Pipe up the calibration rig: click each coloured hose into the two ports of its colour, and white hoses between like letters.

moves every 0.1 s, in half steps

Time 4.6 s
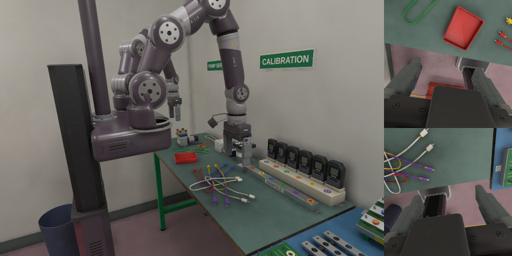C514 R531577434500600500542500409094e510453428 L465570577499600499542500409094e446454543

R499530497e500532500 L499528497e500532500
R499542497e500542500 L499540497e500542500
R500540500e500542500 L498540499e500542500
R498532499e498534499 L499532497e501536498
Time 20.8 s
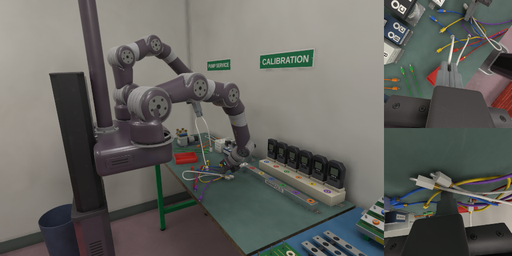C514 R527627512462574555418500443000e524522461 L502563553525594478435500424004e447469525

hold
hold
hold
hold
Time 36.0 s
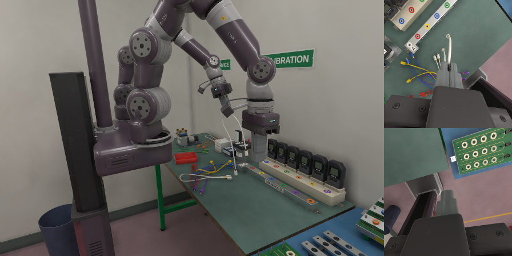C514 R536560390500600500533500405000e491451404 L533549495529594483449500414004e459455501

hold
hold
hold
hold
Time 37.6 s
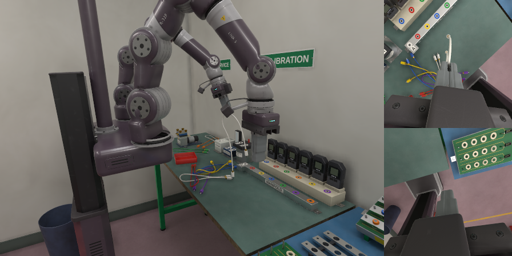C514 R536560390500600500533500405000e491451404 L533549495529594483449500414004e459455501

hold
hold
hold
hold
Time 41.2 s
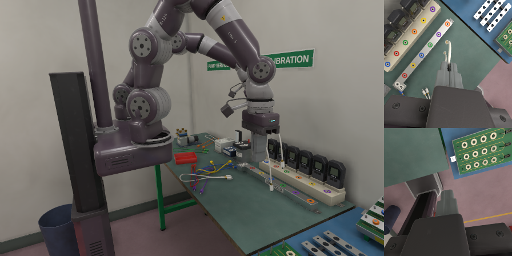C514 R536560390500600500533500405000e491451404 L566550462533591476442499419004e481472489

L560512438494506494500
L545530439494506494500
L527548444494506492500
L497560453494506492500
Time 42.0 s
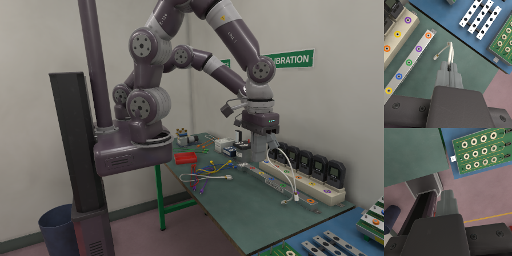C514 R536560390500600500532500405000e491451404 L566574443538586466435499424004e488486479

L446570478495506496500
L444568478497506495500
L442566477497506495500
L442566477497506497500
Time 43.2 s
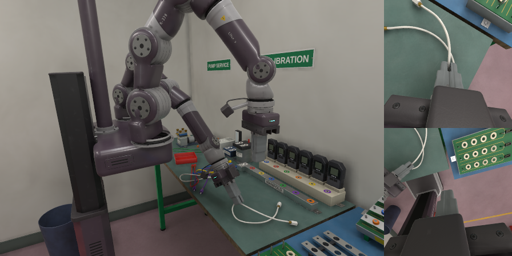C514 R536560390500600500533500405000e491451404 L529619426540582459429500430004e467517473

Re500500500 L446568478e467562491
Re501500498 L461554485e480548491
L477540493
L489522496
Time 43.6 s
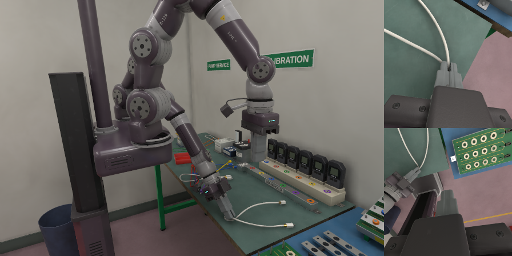C514 R536560390500600500533500405000e491451404 L522629423540582459429500430004e462528472

hold
hold
hold
hold
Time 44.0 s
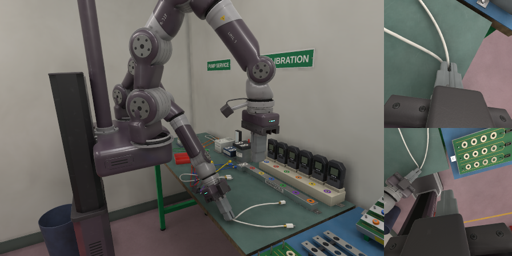C514 R536560389500600500532500405000e491451404 L522629423540582459429500430004e462529472

hold
hold
hold
hold
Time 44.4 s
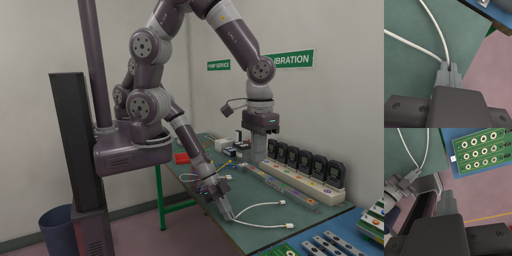C514 R536560390500600500533500405000e491451404 L522630423540582459429500430004e462529472

hold
hold
hold
hold
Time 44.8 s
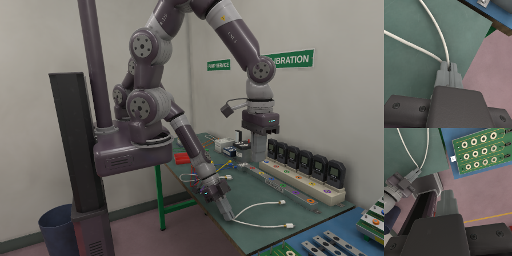C514 R536560390500600500533500405000e491451404 L522630423540582459429500430004e462529472

hold
R498510525496488499523 L499500502500500500519
R503522549492476499500 L499496502
R521530572486466498500 L499470502
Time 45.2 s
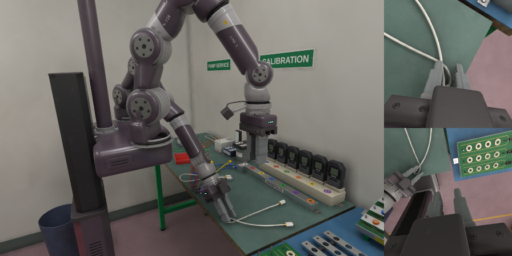C514 R537563396500600495543496410023e493452407 L522629423540582459429500430023e462529472

R533536585482458496500e522510524 L497440510500498500500e504436499
R530538594480452496500e520516530 L482428542501492504500e501406511
R517536596480450496500e515518532 L467430582501484509500e498390525
R504532598478448495500e508516534 L470434606503476511500e504390533
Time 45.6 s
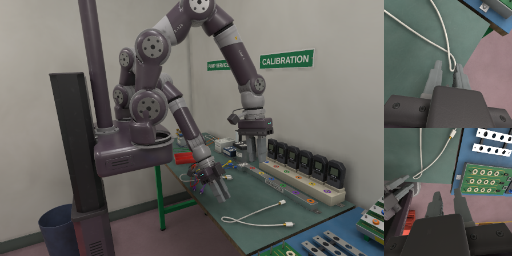C514 R543571416507598482572482433023e499457418 L518615435540584463435497424023e461511475

R495532597478446497500e501516534 L481438616503472516500e513398536
R488534595478446497500e497518535 L500442616503468518500e527408538
R483534591478446495500 L516444617503464518500
R478534587477444494500 L521448623503464518500
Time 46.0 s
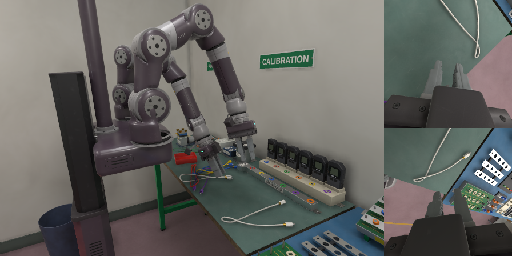C514 R541578436519594471591472470023e498464433 L519602460537589473456492411023e465491483

R474532580476444496500 L518452626505466518500
R469532574478442497500 L508456629505468518500
R466532571478440495500 L499460630503470516500
R466534567478440495500 L489462631504470514500
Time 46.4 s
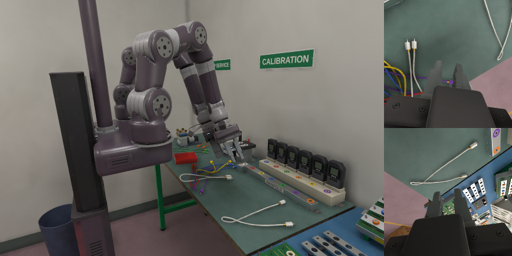C514 R535586452536587466593468516023e494472448 L521593487531593482478489403023e474476496

R469534563476440496500 L479462630504472514500
R472534560476438496500 L470464631504474514500
R474536559476438496500 L462468629502474513500
R479536563476440496500 L452470621502474513500
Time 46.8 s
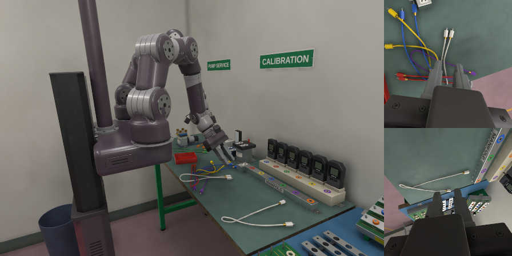C514 R529594466553580471575473561023e487482460 L514586514525596488498489401023e475466511

R483538570476440496500 L442468620504474514500
R487538578478442497500e489540585 L433468615504476514500e477482532
R490540583478442497500e490542583 L424468610504476514500e446478550
R490546589478444497500 L415468605502476513500e437478545
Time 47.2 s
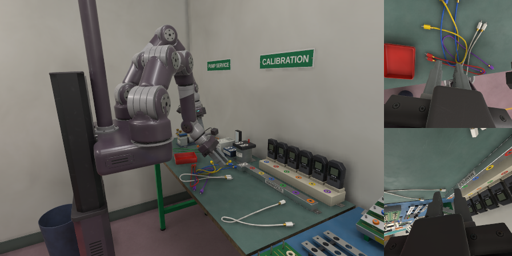C514 R527603483565574482541486590023e483492476 L501579538518598493516490402023e466460524

R491546592480444498500 L407468598504476514500e435478538
R493550592482448496500 L402464588504476514500e439476526
R494554590484452497500 L396462580504476514500e437476519
R497552573488466498500 L390460573503474516500e437476513
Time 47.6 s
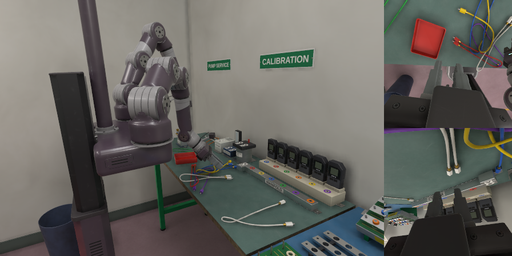C514 R525614503570571496506499600023e479506484 L480571557511599497534494406023e452455530

R502542545494484498500 L385458563503474516500
R504524520500494500500 L380454545503476516500
R503506505 L381452528504478514500
R501498498502498501500 L411460528503484511500
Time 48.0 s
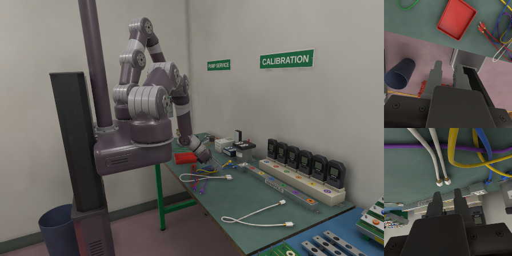C514 R526619508571571498502501600023e478513486 L456562567503600500549498413023e438449529

L447470533
L475484525
L491494510501498503500
R501498498
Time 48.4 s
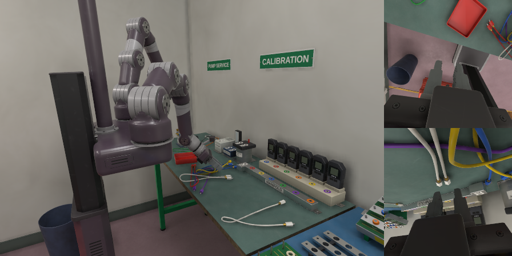C514 R526619508571571498501501600023e479513486 L452560571501600500551499414023e434449529

hold
hold
hold
L499498496
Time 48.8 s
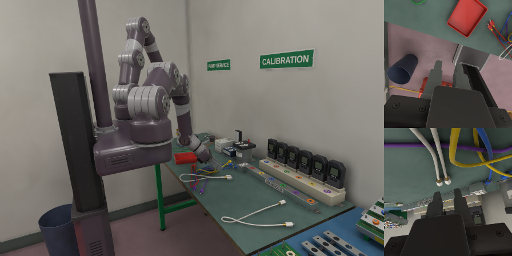C514 R526619508571571499501501600023e479513486 L452560571500600500551500414023e434449529

L502498494
hold
hold
hold
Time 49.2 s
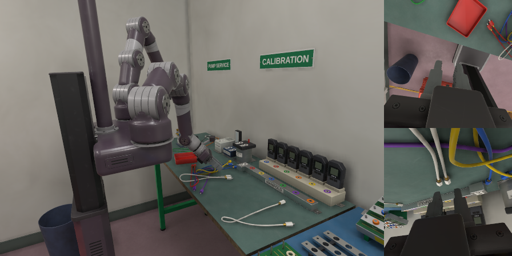C514 R526619508571571499501501600023e479513486 L452560571500600500551500414023e435448529

R497518491
R495536484499500502500
R496536488
R497528495
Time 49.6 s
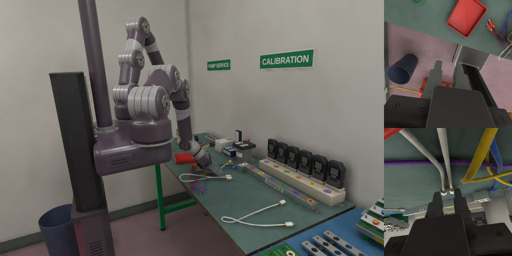C514 R525626506570571498502501600023e479518486 L452560571500600500551500414023e435448529

R499522497
R499518497
R499510502
R503502505
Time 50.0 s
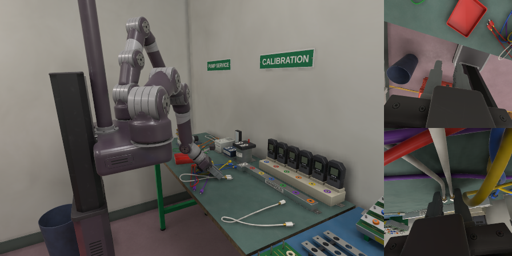C514 R525629506570571498502501600023e479522486 L452560571500600500551500414023e435448529

R516498503
R532498500
R540498499
R539498498
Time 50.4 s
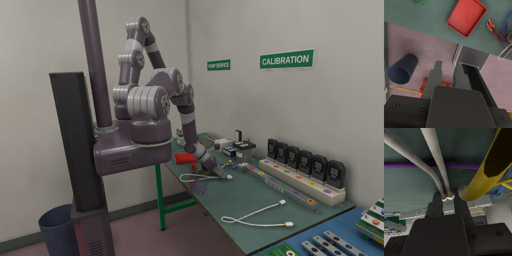C514 R532629507570571498502501600023e483523485 L452560571500600500551500414023e435448529

R524500497
hold
hold
hold
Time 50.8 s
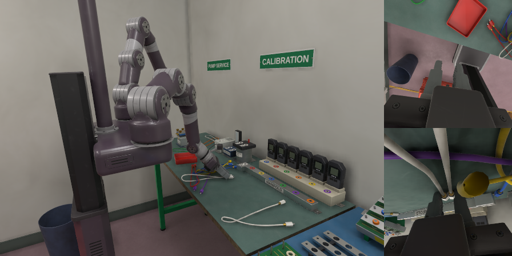C514 R534629507570571498501501600023e485523485 L452560571500600500551500414023e434448529

hold
hold
hold
hold
R499500496
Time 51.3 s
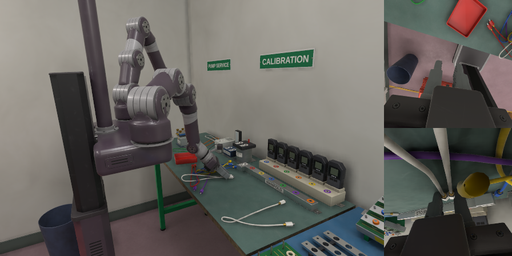C514 R534629507570571498501501600023e485523485 L452560571500600500551500414023e435448529

hold
hold
hold
hold
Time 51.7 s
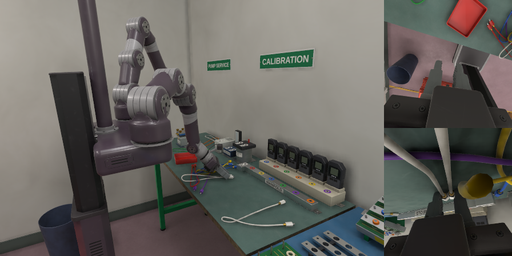C514 R534629507570571498501501600023e485523485 L452560571500600500551500414023e435448529

R495494496
R489486496
R484478499
R479472499
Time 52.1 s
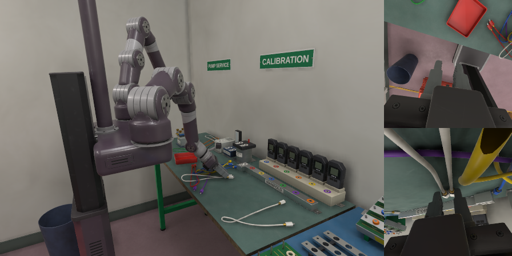C514 R532627506570571498501501600023e484521485 L452560571500600500551500414023e435448529

R480474498
R484480497
R492488498
hold
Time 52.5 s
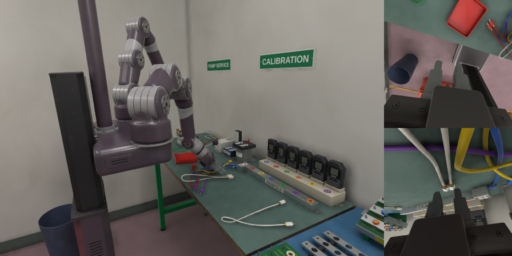C514 R529623506570571498501501600023e481517485 L452560571500600500551500414023e435448529

hold
R504506514503500499500
R508516528
R506520519
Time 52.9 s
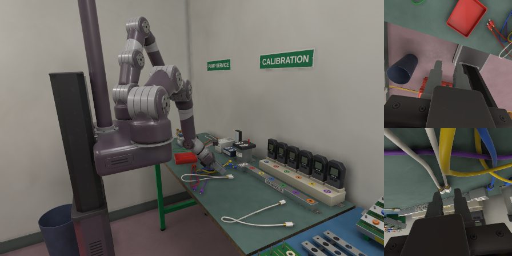C514 R530625510570571499502500600023e481519486 L452559571500600500551500414023e435448529

R503518505
R498516499
R499514497
R499508496
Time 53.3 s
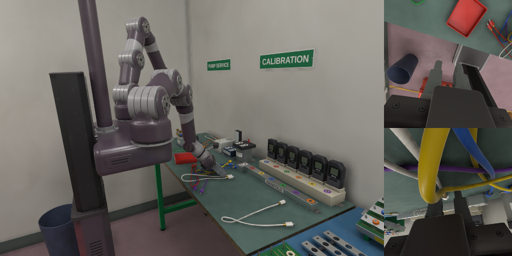C514 R530629511570571499502500600023e482524486 L452559571500600500551500414023e435448528

R499504491
R499502485
R499502479500502500500
R499502477
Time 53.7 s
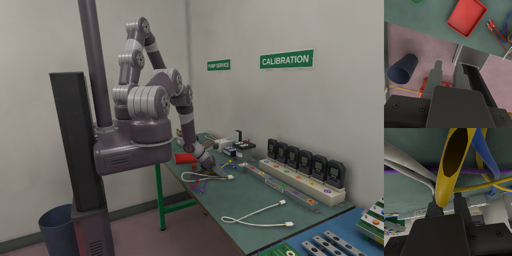C514 R530629509571571499502500600022e482523486 L452560571500600500551500414023e435448529

R499502477
hold
hold
R503502499
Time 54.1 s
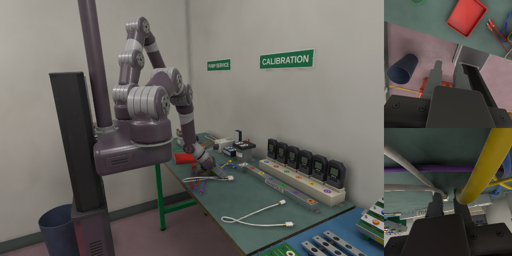C514 R530629507571571499502500600023e482523485 L452560571500600500551500414023e435448529

R504502506
R504502506
R504500501
hold
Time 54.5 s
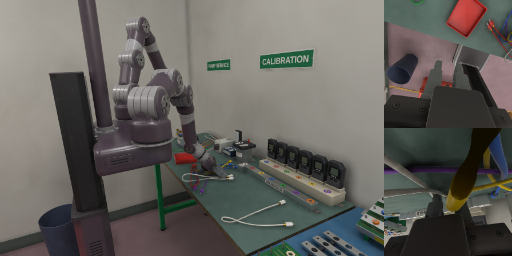C514 R531629508571571498502500600023e482524485 L452560571500600500551500414023e435448529

hold
hold
hold
hold
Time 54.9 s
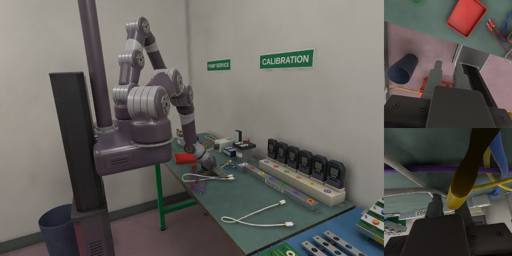C514 R531629508571571498502500600023e482524485 L452559571500600500551500414023e435448528

R499486497
R501476498500498500500
R511472499502486501500
R523476499502476501500
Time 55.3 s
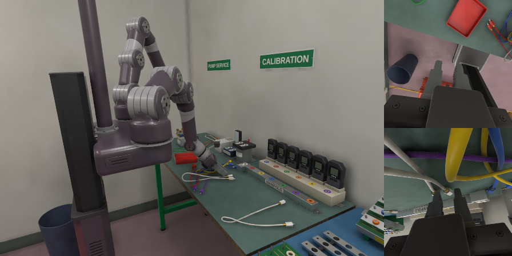C514 R532625508571571502498500600023e483520485 L452560571500600500551500414023e435448529

R533490502500470500500
R537504504500470500500
R525512502500482500500
R507518498500494500500
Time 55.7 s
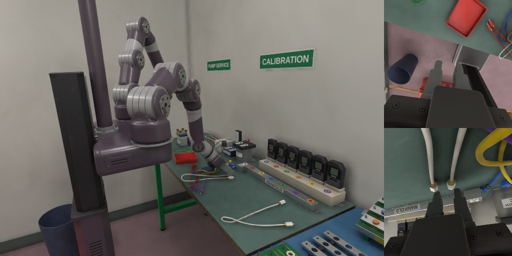C514 R539626509569571515479500598023e490519481 L452559571500600500551500414023e435448529

R499518497
R499520496
R495520490
R490520484
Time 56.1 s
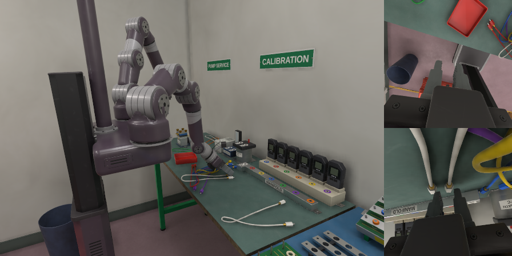C514 R539627511570570516478500598022e489521481 L452560571500600500551500414023e435448529

R489520484
R485520482
hold
hold
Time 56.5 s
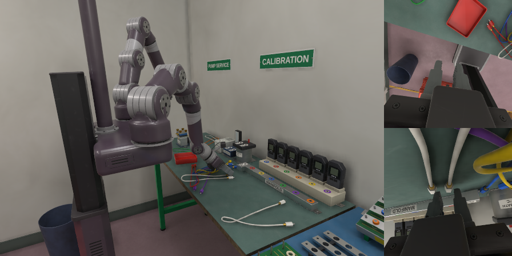C514 R538627511571568516478500598022e489521481 L452560571500600500551500414023e435448529

R489512488
R494504492
R494502492
hold
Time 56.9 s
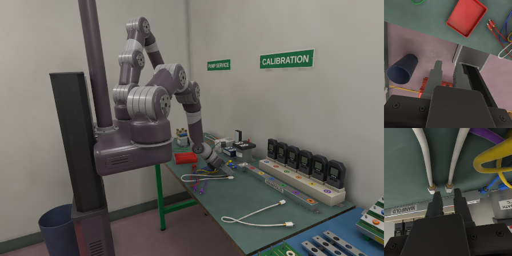C514 R538627510570570516478500598023e489521481 L452560571500600500551500414023e434449528

R496502494
R504498501501500498500
hold
hold
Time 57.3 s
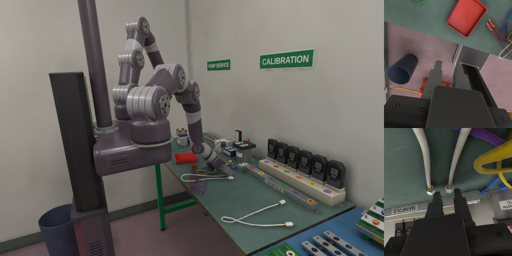C514 R538627510570570516478500598023e489521481 L452559571500600500551500414023e434448528

hold
hold
R495498496501500503533
R496500494503502505500
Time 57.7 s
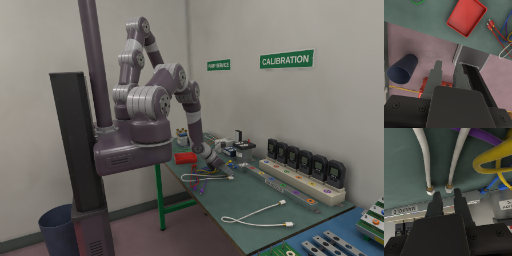C514 R538627510569570516478500598038e489520481 L452559571500600500551500414023e434448528

R498500493
R499502491
R500498494
R500496494
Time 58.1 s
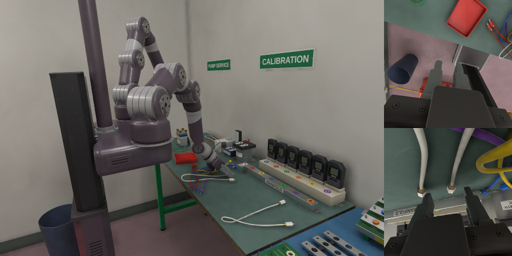C514 R538627509568571516479499598056e489520481 L452559571500600500551500414023e435448529

R499490496
R499486497
R499488497
hold
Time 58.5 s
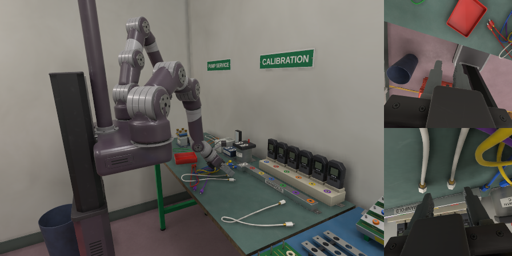C514 R538625509569571516479499598056e489518480 L452559571500600500551500414023e435448529

hold
hold
R498498506500516500467
R494500513498528499500
R492506510498522499500
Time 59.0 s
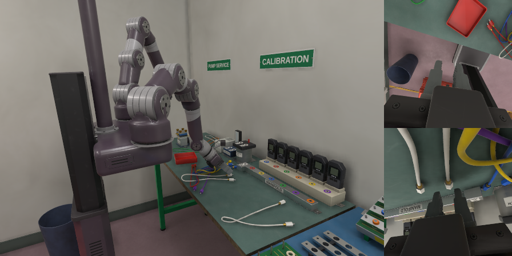C514 R537625511570571508489499599023e487519483 L452559571500600500551500414023e434448529

R495512503
R499516497
R499518496
R499512497
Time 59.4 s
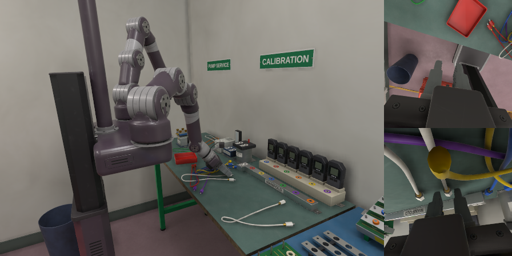C514 R537629511570571505493500600023e487523484 L452559571500600500551500414023e434448528

R498506499
R499502497
hold
hold
